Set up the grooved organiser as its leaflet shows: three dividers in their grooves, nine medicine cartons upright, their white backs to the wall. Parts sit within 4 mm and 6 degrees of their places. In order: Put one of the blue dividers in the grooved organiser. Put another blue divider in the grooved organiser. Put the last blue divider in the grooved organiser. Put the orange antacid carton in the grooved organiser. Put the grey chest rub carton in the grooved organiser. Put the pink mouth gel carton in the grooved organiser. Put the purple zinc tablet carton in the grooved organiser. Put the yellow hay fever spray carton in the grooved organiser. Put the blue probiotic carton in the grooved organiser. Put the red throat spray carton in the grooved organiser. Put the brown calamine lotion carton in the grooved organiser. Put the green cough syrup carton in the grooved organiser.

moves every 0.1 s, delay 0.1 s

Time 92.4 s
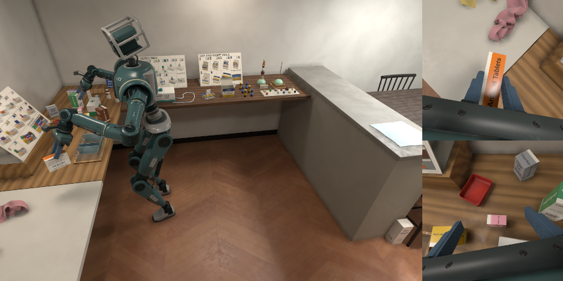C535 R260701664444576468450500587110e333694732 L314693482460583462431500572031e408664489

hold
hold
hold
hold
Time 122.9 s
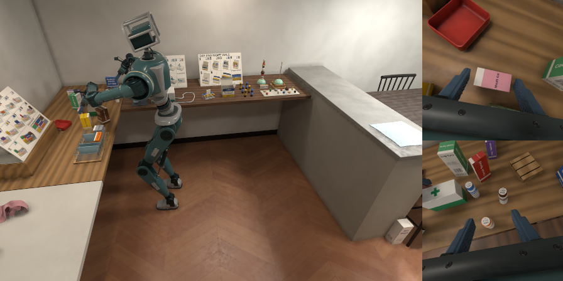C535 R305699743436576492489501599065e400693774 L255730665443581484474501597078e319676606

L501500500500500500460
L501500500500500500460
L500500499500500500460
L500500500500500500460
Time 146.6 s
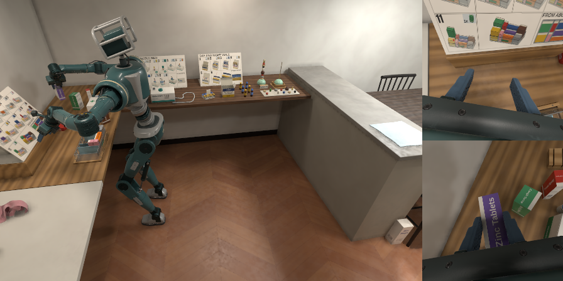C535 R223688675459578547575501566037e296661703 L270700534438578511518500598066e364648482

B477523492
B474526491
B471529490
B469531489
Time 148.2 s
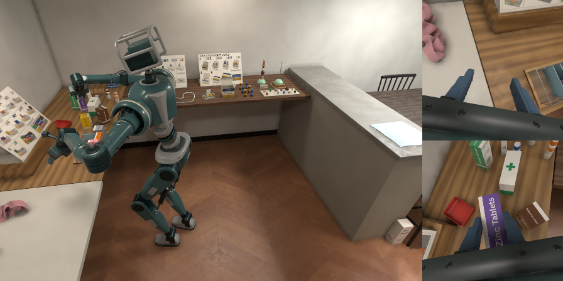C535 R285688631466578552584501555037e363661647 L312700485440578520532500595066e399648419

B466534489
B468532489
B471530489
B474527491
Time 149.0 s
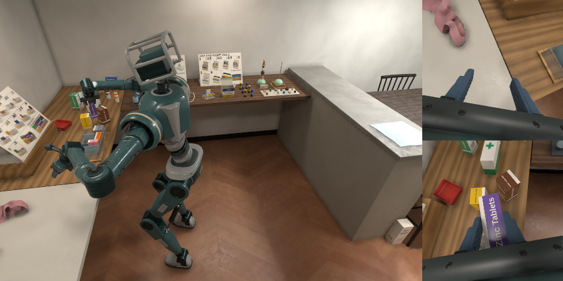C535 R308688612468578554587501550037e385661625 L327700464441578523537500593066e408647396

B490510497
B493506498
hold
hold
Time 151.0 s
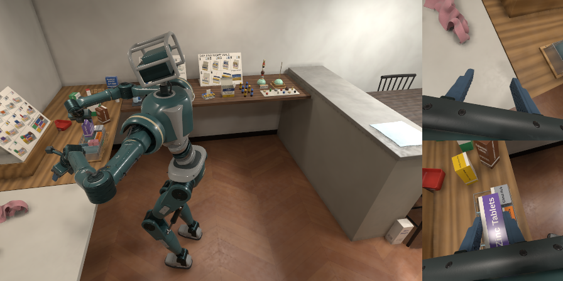C535 R311699576489578561598501518037e377655589 L329700460442578524538500592066e410647391

hold
hold
hold
R499499500
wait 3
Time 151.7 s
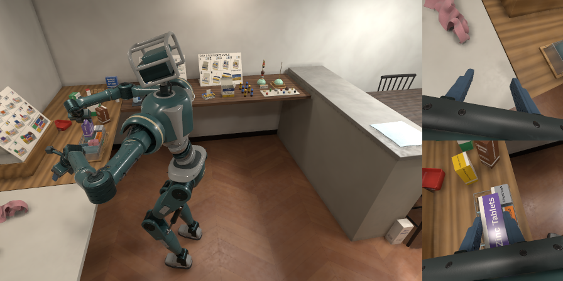C535 R311699576489579561598500518037e377655589 L329700460442578524538500592066e410647391

R499501501502500501500
R498502502503501501500
R499507501
R500512500501500500500
R501518500
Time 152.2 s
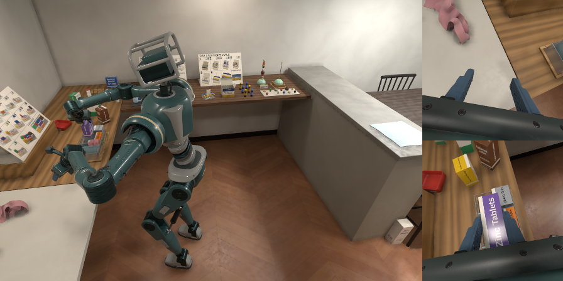C535 R310700577488577563599501517037e376655588 L329700460442578524538500592066e410647391

R501522500
R501520501
R501515501
R501509500
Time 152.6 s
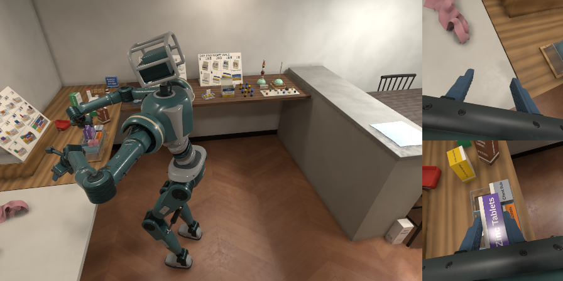C535 R311709577488577563598501517037e377660588 L329700460442578524538500592066e410647391

R500506500
R500504500
hold
hold
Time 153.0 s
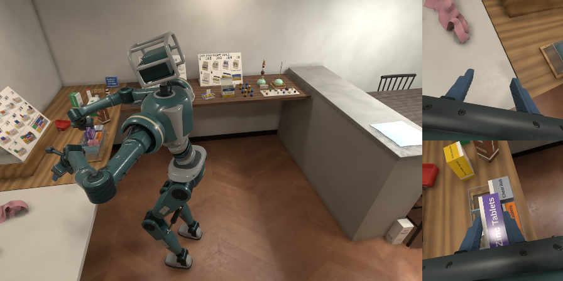C535 R311712577488577563598501517037e377661587 L329700460442578524538500592066e410647391

hold
R500505500
R501513500
R502520500
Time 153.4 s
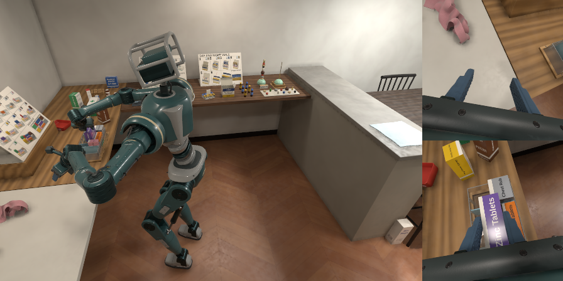C535 R311713577488577563598501517037e377662587 L329700460442578524538500592066e410647391

R501522500
R501519500
R501515500
R501510500
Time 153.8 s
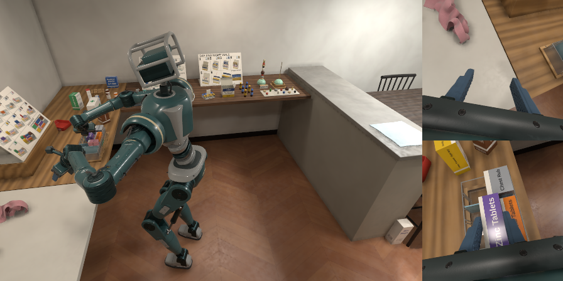C535 R312722577488577563598501517037e378666586 L329700460442578524538500592066e410647391

R500506500
hold
R500501500
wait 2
R500501500500500500511
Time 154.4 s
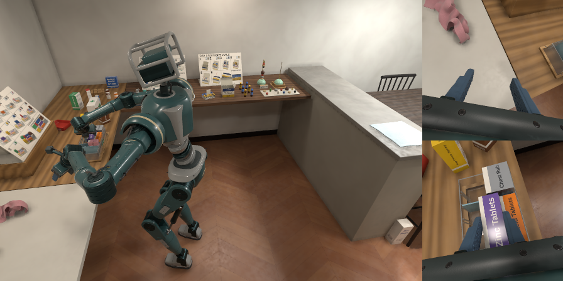C535 R312724577488577563598501517037e378667586 L330700460442578524538500592066e410647391

hold
hold
hold
R500498500
R500495500
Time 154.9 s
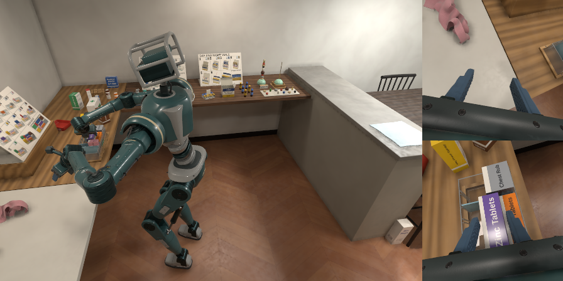C535 R312724577488577563598501517048e378667586 L329700460442578524538500592066e410647391

R500489500
R500481500
R500471502
R500462505500501500500
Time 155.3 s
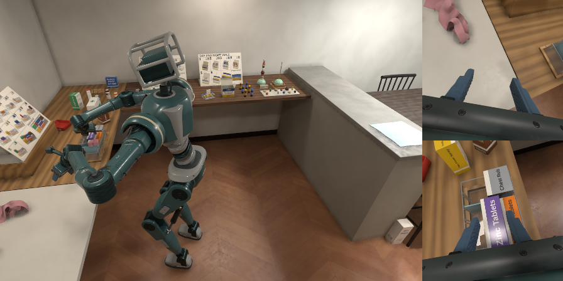C535 R312720577488577563598501517048e378665587 L329700460442578524538500592066e410647391

R501462514
R501470527500501500500
R500482533500501500500
R500492527
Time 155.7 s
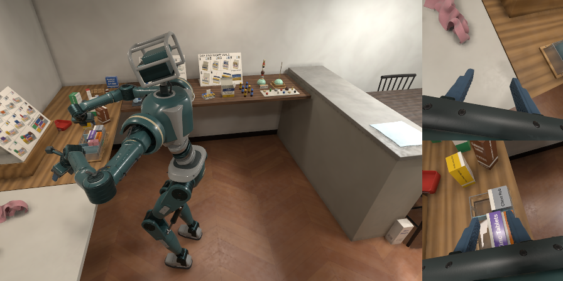C535 R312705583488577563599501517048e378658594 L329700460442578524538500592066e410647391

R500498515
hold
R500500501
hold
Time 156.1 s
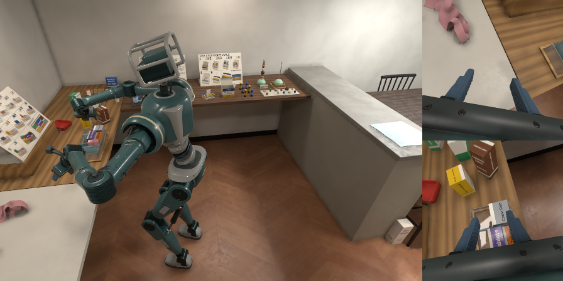C535 R312703591489577563599501516048e379656600 L329700460442578524538500592066e410647391

hold
B501498501
B504493506
B508487512
B512480518
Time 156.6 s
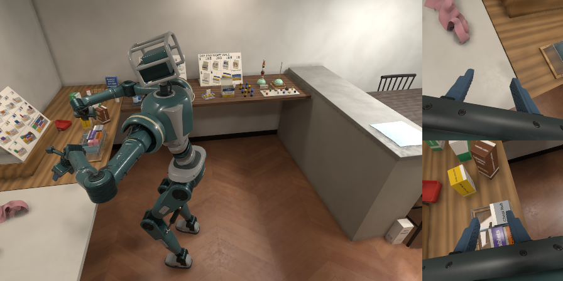C535 R311703591488577563599501517048e378656601 L330700461441578523537500593066e411647392

B515474522
B517470526
B519467529
B520466531
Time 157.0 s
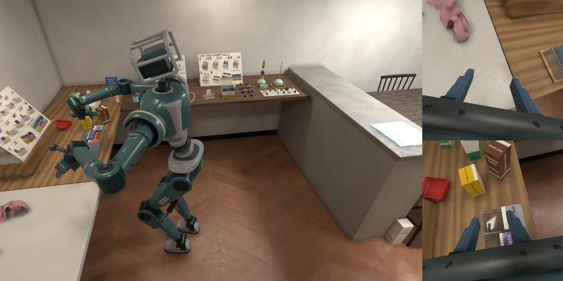C535 R301703594483577562597501525048e367656609 L330700466440578519530500596066e417647404

B520466531
B519468529
R500500500 B517472525
B514477521
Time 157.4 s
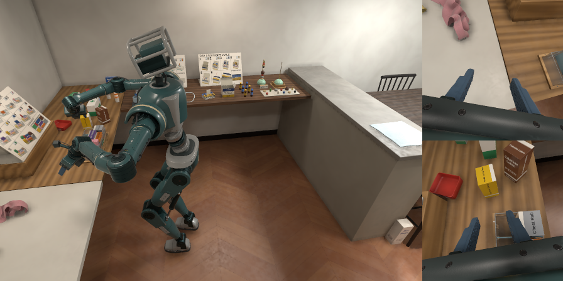C535 R292703596479577561595501532048e358656615 L330700470438578514522500598066e421647414

B510482516
B506489510
hold
hold
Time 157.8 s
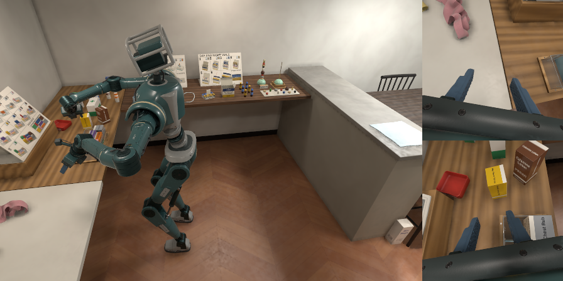C535 R286703597476577560593501536048e350656619 L330700473438578511518500598066e424647421

hold
hold
hold
hold
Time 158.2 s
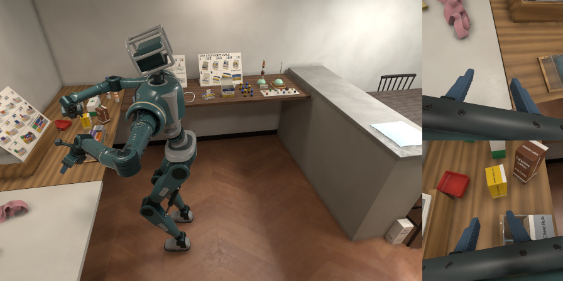C535 R287703596476577560593501536048e350656619 L330700472438578511518500598066e424647421

R500500501500500500530
R499502506
R497505513
R495509524500501500500
R493513534500502500500
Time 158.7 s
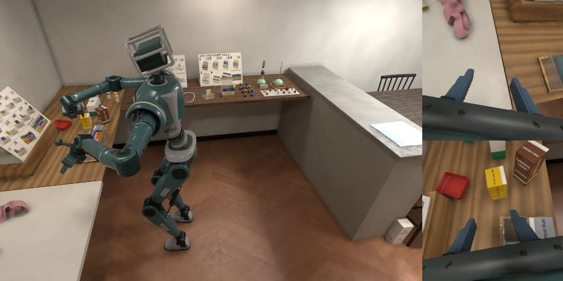C535 R286705600476577560593501536070e351657623 L330700472438578512518500598066e424647421

R491516542
R490517545499502499500
R491516543
R492514539500501500500
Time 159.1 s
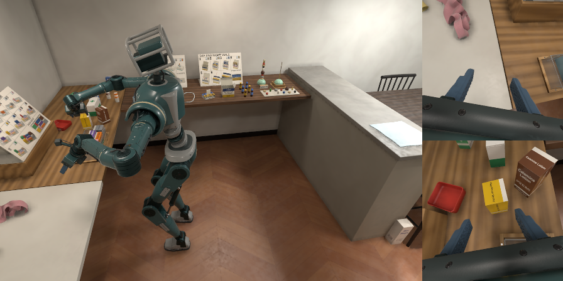C535 R283710615479577560594500533078e352659630 L330700472438578512518500598066e424647421

R494510529500501500500
R497507518500501500500
R499503508
hold
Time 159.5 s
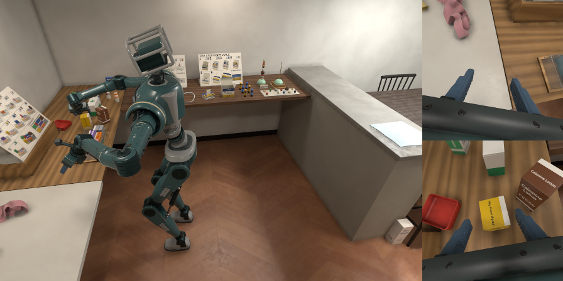C535 R280715628480578560595500532078e354661635 L330700472438578511518500598066e424647421

hold
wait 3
R500500499
hold
hold
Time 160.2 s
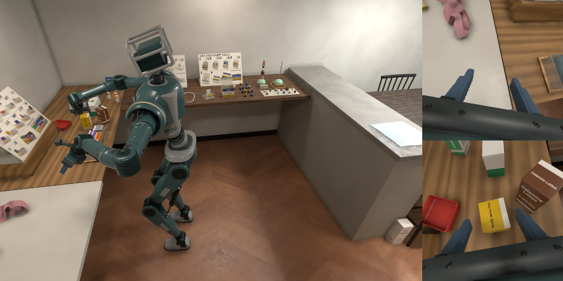C535 R280715629480577560595500532078e354661636 L330700472438578511518500598066e424647421

hold
R500508503
R499516505499499500500
R498521508
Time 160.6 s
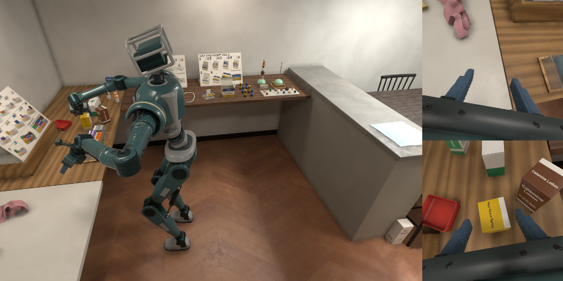C535 R280718629479578560595500532078e354663636 L330700472438578512518500598066e424647421

R497522510
R497518508
R498512505
hold
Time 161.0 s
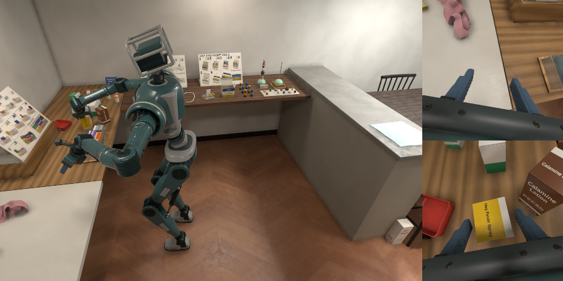C535 R279726633479578559595501532078e355666635 L330700472438578511518500598066e424647421

hold
hold
R500500500500500500460
R500500500500500500460
R500500500500500500460
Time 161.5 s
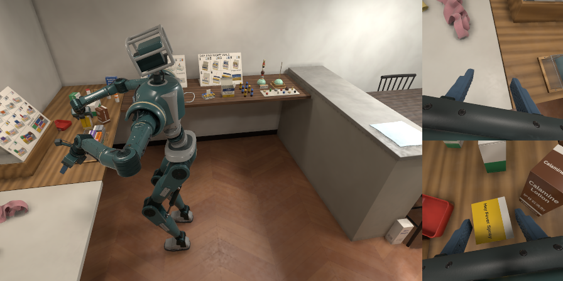C535 R279726633479578559595501532072e355666635 L330700472438578511518500598066e424647421

R500500500500500500460
R500500500500500500460
R500500500500500500490
R500500500500500500490
